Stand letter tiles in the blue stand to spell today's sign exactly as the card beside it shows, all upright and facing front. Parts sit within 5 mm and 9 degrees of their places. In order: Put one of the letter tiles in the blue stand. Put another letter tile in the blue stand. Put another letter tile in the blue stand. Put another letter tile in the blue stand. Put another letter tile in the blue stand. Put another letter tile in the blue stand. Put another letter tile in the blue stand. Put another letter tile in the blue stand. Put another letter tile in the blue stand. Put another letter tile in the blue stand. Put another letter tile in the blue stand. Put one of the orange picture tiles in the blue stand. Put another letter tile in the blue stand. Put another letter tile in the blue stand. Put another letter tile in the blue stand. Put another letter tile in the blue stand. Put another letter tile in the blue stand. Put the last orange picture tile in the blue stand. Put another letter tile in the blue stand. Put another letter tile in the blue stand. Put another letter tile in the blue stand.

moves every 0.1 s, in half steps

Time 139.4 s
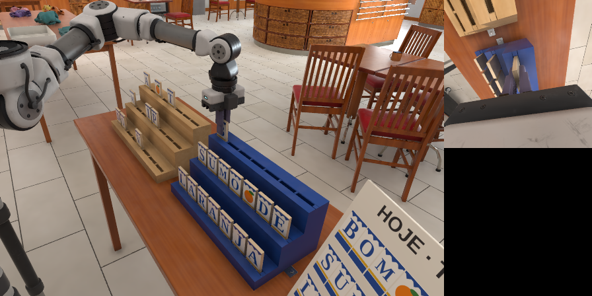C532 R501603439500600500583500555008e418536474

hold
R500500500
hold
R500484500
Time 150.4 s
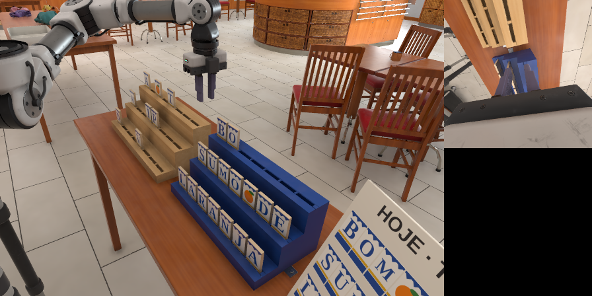C532 R487583452501600500583500556026e400534477

R420508585
R419508586
R421508587
R422508585
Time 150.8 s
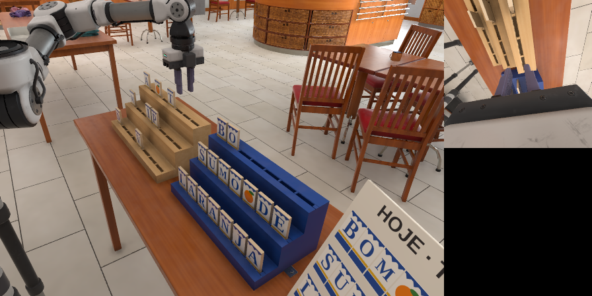C532 R471584470501600501583499555026e381538478

R422508585
R420508585
R420508585
R420508585
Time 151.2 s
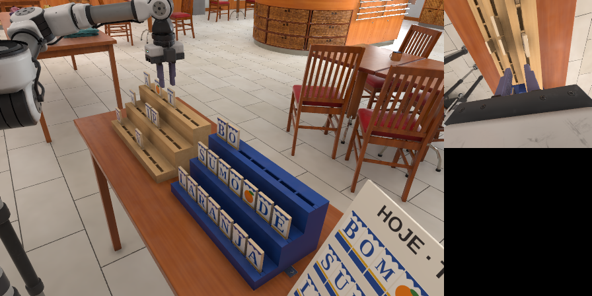C532 R455586487500600500583499555026e366541476

R421508587
R421508587
R420508585
R420510585
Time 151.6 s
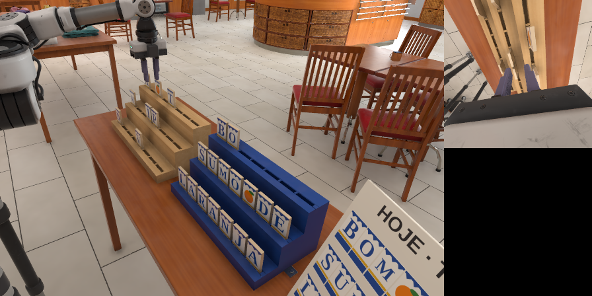C532 R439587505500600500583499555026e355544473

R420510585
R422516585
R423524584
R431542574
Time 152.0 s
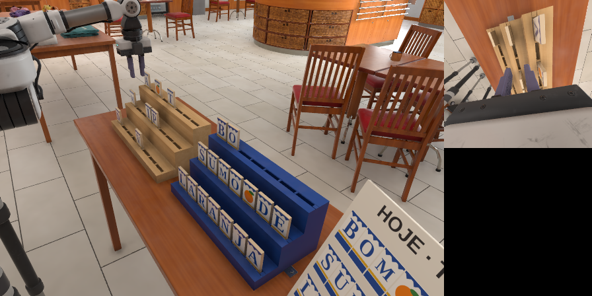C532 R423591522500600500583500555026e350547471

R445562559
R466572537
R485566518
R496544505
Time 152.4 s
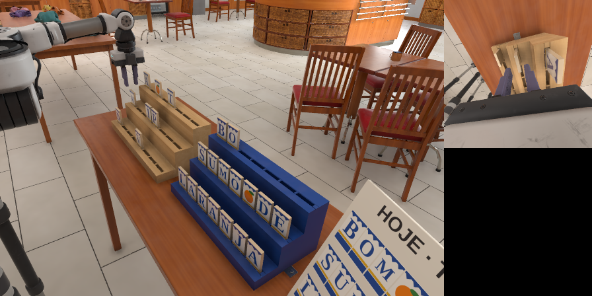C532 R415604531500600500583500555026e348554471

R500520500
hold
hold
hold
hold
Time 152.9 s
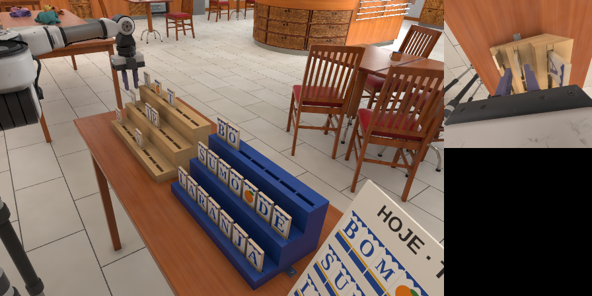C532 R415606531500600501583500555026e348555471

R501526498
R503550499
R500562500
R500550500500500500474
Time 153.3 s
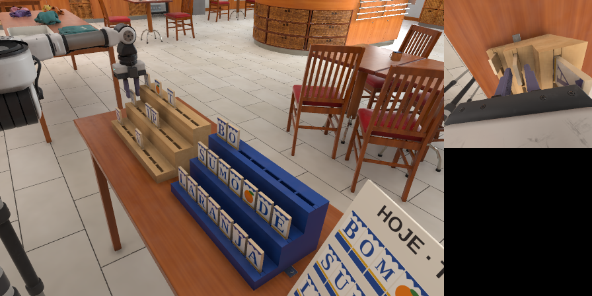C532 R415615531500600501583500555026e347559471

R500532500
R500514500
hold
hold
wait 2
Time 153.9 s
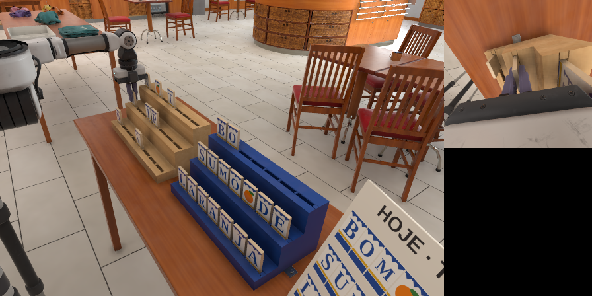C532 R415618531500600501583499555007e347561471

R500474500
R500444500
R500412500
R505396494e508454501
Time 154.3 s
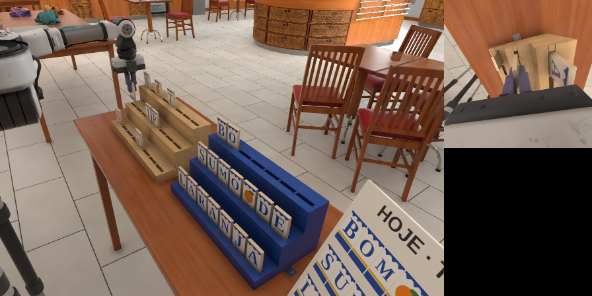C532 R415606531500600501583499555007e347556470

R521398477
R542412455
R560432435
R570448424
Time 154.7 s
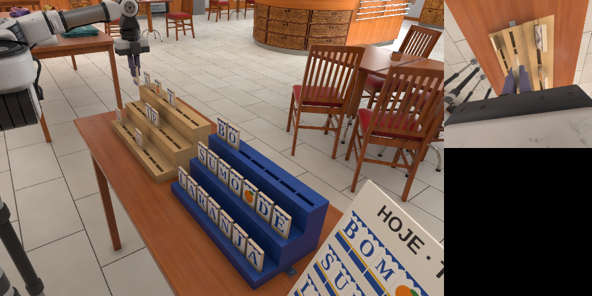C532 R424589521500600501583499555007e350547471

R575464417
R577472416e527454503
R578476415e531450503
R576476414e537458506
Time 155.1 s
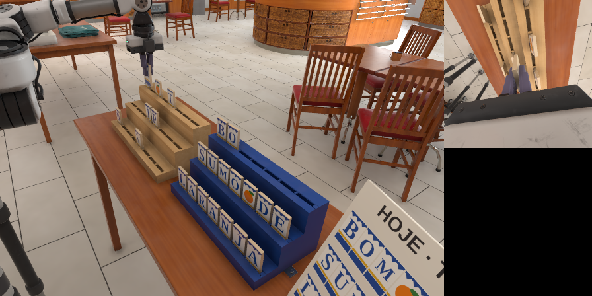C532 R440583504500600501583500555007e355539471

R576478414498500499500
R577476416
R577476416
R578476415
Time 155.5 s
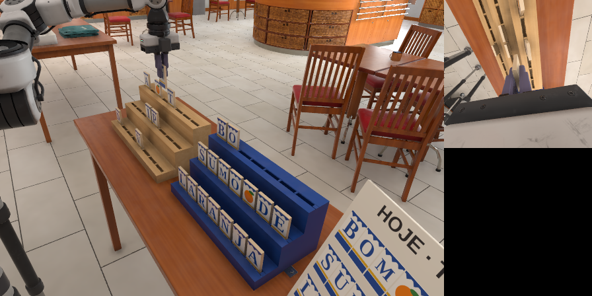C532 R455579486500600501583500555007e365534474

R576478414e567486513
R575478416e574488511
R575478416e577486509
R578476415e581476501
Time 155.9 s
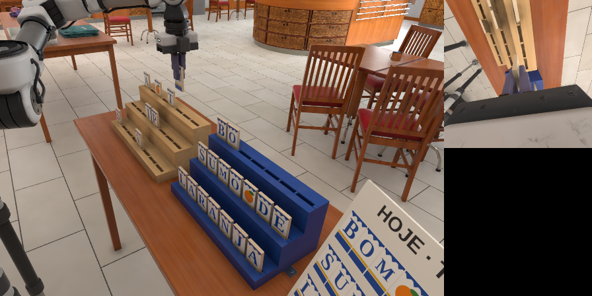C532 R471574469500600501583500555007e379530476

R578476415
R578476415
R575476416
R576478414
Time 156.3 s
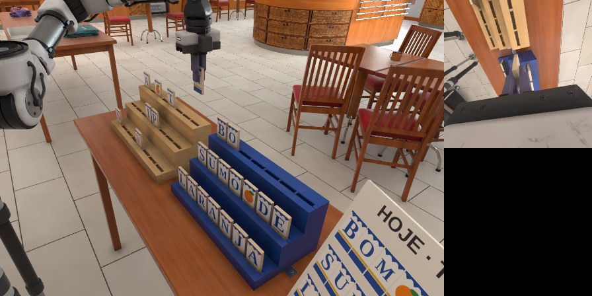C532 R486569451500600501583500555007e397525474

R577476416e596488482
R578478415e598492476
R576478414
R576482414e599502466
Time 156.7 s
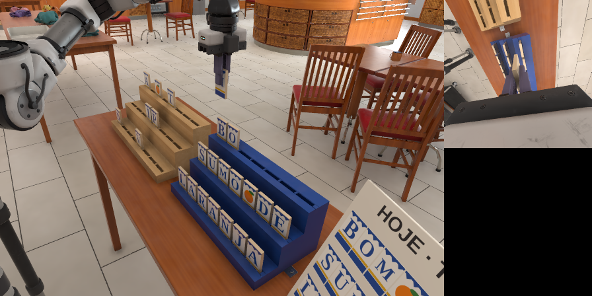C532 R502565434500600500583500555007e417522469

R576490414e603520467
R574512419
R559546437
R539580458
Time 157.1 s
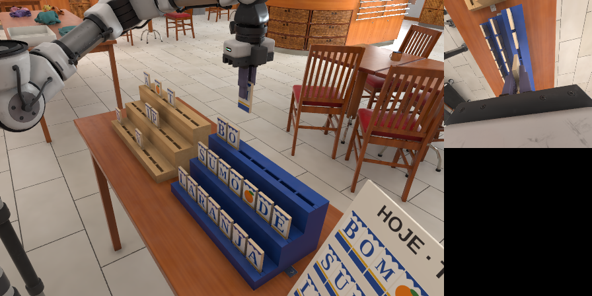C532 R515570419500600501583500555007e436525462

R517602481
R504606495
R500586500
R500560500
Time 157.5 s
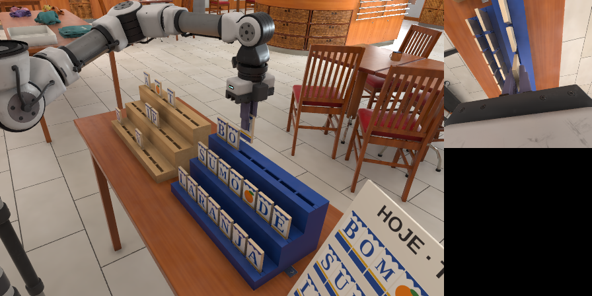C532 R516589417500600500583500555007e439534464

R500530500
R497512501
hold
hold
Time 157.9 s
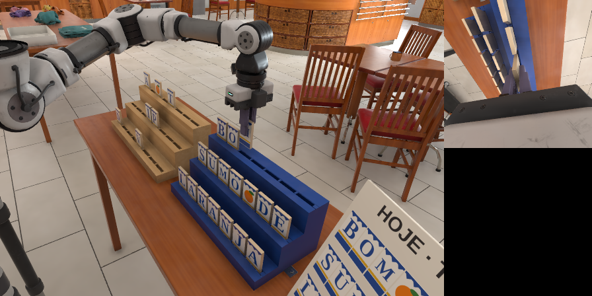C532 R516592417500600500583500555007e438536465

hold
R502524501
R502548501499500502500
R500552500
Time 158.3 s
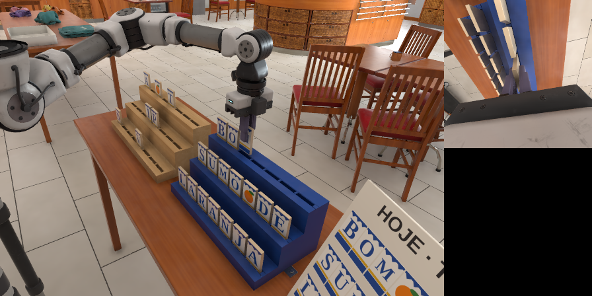C532 R516598417499600500583501555007e439538465

R500538500
R500524500
R500518500
hold
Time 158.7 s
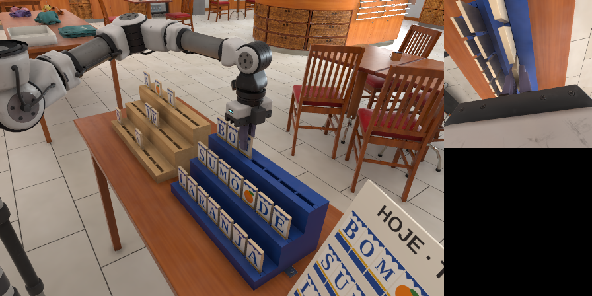C532 R516603417499600500583501555007e439541465

hold
hold
R500500500500500500519
hold
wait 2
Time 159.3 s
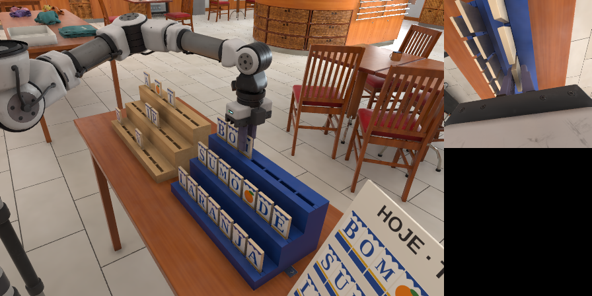C532 R516603417499600500583501555021e440541465

hold
hold
R500486500
R500460500
